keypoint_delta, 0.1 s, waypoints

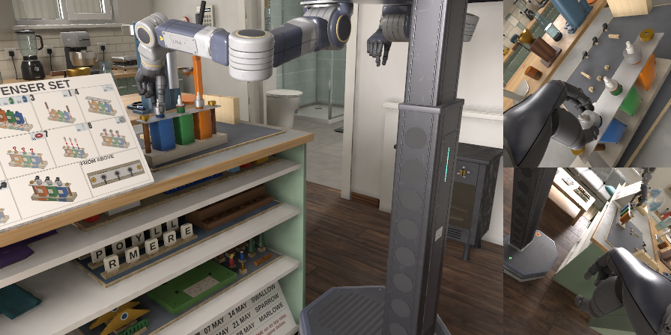R 506 153 1719, 0 100 0, -67 0 -74, 18, tips 15 24 124, 15 70 126, 7 43 74, -10 40 66, -21 39 59. L -265 209 1187, 0 100 -1, 37 0 -93, 25, tips 16 -27 124, 24 -66 125, 6 -67 125, -10 -42 56, -22 -42 51. Base. Camera 1247, -1 32 95, 100 3 0

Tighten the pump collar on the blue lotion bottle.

R500500500496500496502499503t500500500i500500500m500500500r500501500l499500500 L500501500476500515525499489t498483495i499506499m500508497r499499500l501501501 B499500500
